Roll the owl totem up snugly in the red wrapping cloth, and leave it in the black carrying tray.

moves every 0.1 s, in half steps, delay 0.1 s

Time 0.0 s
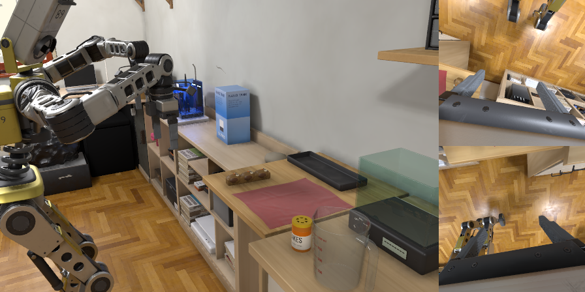C519 R460588513500600500550500414110e417556460 L430584596500600500450500586110e379530648

hold
B501500497
B502500490
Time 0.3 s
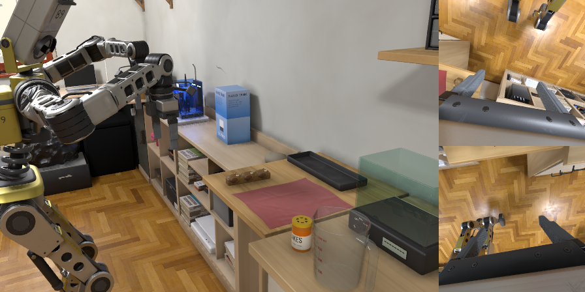C519 R460588513500600500550500414110e417556460 L430584596500600500450500586110e379531648

B504500479
B506500469
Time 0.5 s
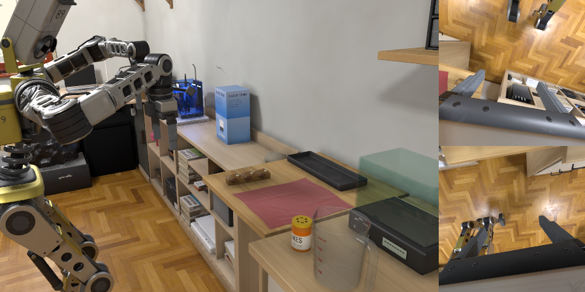C519 R459588511500600500548500413110e416556459 L431584595500600500452500587110e381531647

R500500498 L500500498 B508500460
B509499451
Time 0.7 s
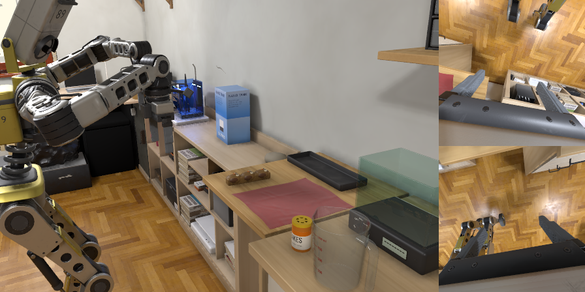C519 R458588505500600500544500410110e412556456 L434584590500600500456500590110e386531646

B510499443
R498500498 B512499437
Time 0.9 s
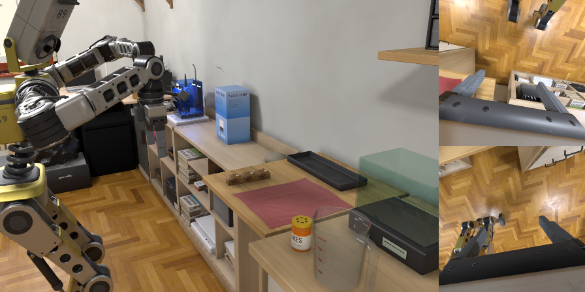C519 R455588496500600500536500407110e406556451 L438584583500600500464500593110e394531643

L500500498 B513500431
B514499427
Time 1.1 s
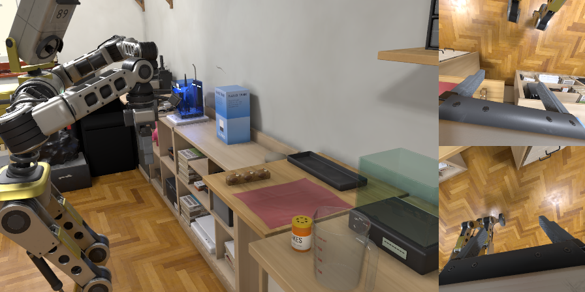C519 R449588485500600500527500404110e397556446 L442584574500600500473500596110e404530638

B514499424
R500502498 B515499423
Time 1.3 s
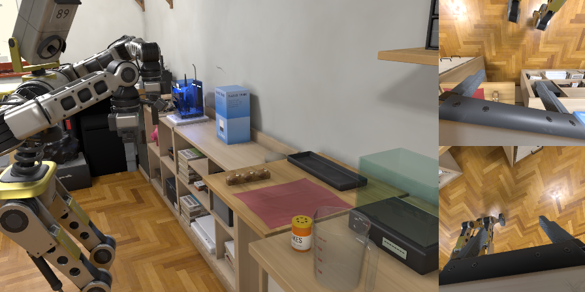C519 R442588474500600500515500401110e386556441 L445584562500600500485500599110e415531631

B515499423
B514499424
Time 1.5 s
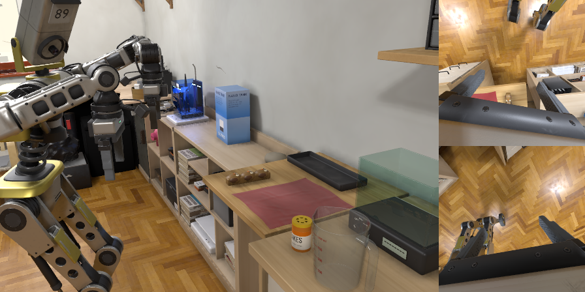C519 R434588463500600500503500400110e374556437 L448584550500600500497500600110e425531622

B514499426
B513499430
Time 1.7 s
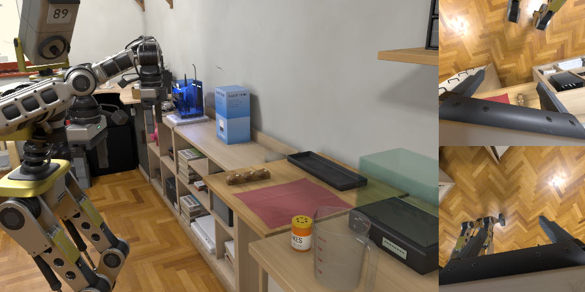C519 R424588453500600500491500400110e361556435 L448584539500600500509500600110e435531612

B512499436
B511499443
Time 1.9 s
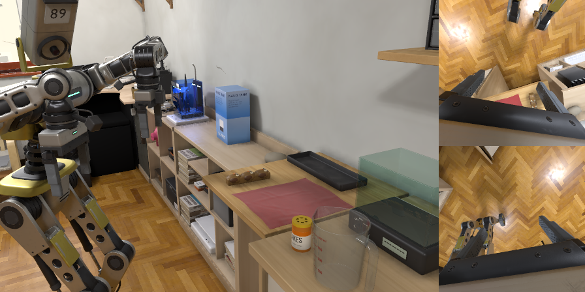C519 R415588446500600500481500402110e350556435 L448584528500600500519500598110e442531602

B509500450
B508500459
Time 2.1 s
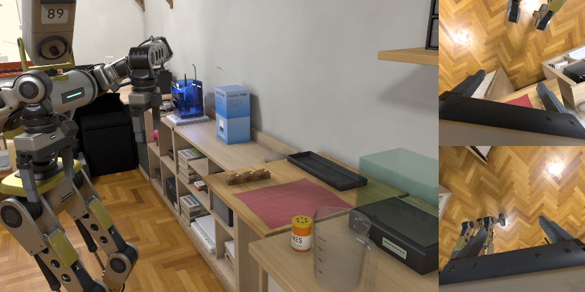C519 R407588440500600500472500404110e340556435 L446584520500600500528500596110e448531594

R502498502 L502500502 B506500468
B504500478
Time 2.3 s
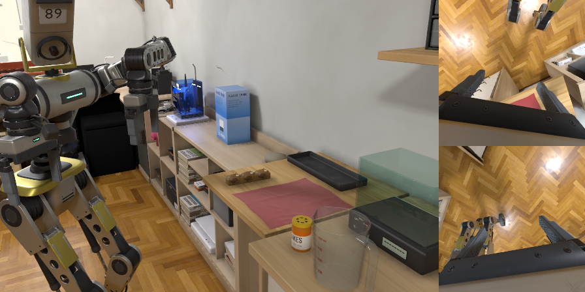C519 R401588437500600500467500406110e333556436 L445584514500600500533500594110e451531587

B502500488
R502500502 L500498502 B503500497
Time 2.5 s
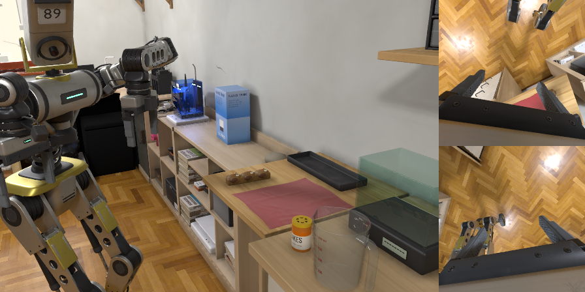C519 R398588436500600500464500407110e330556436 L445584511500600500536500593110e453531583

R502500500 B509500505
B518500511
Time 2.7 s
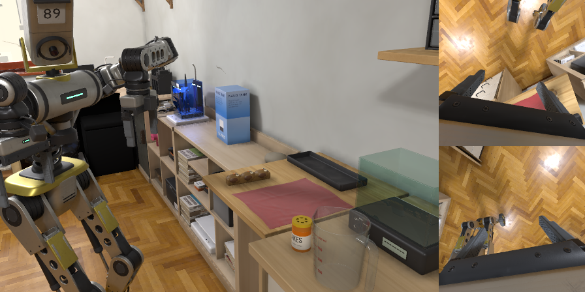C519 R399588436500600500464500407110e329556436 L445584511500600500536500593110e454531583

B528500517
B538501522
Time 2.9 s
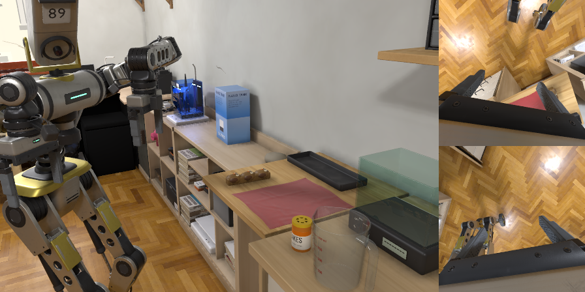C519 R406588435500600500466500406110e335556435 L451584511500600500534500594110e457530583

L502502500 B546501527
B553501531
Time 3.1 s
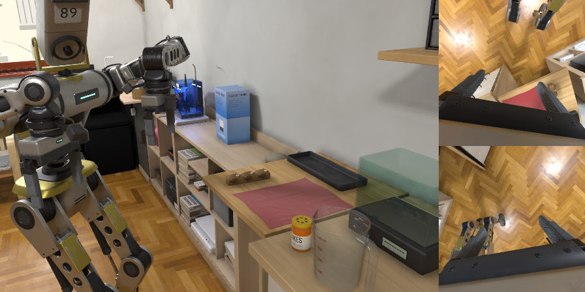C519 R419588433500600500469500405110e347556431 L461584512500600500531500595110e463530583

R502502500 B559502534
B563502536
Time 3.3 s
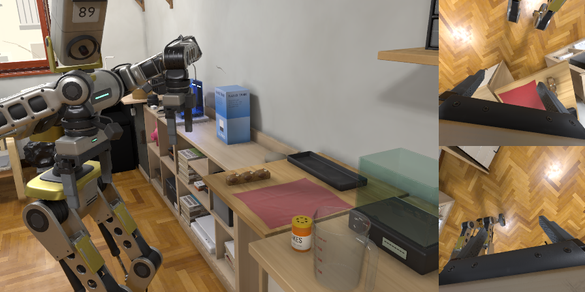C519 R437588432500600500474500403110e364556426 L475584512500600500526500597110e473530584

R502500502 B565502538
L502500502 B565503539
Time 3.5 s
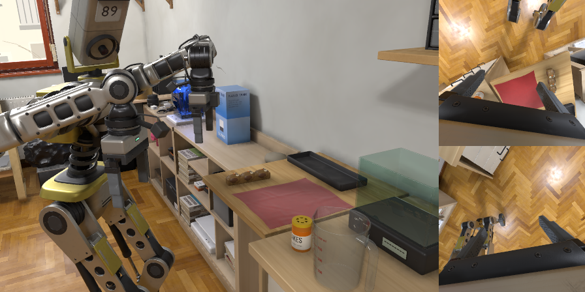C519 R459588432500600500480500402110e385556422 L492584514500600500520500598110e485530586

B565503539
L500500502 B563502537
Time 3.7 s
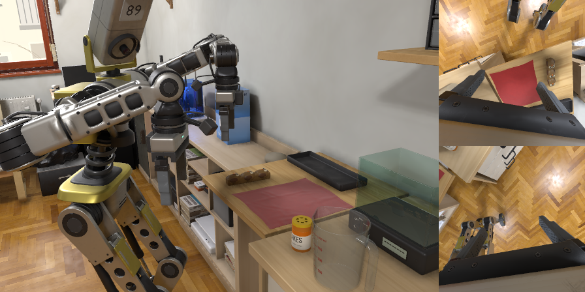C519 R480588434500600500486500401110e408556419 L509584518500600500514500599110e498531589

B559502535
B554502532
